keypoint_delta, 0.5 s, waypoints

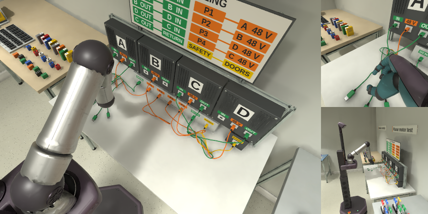R -332 830 621, -57 82 8, 15 0 99, 16, tips 15 25 124, 15 69 125, 6 43 74, -10 40 66, -22 39 60. Base. Camera 1760, 2 83 56, 100 -3 0

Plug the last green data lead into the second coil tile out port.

R491530536536500422495500406t500500500i500500500m500500500r500500500l500500499 B500500500
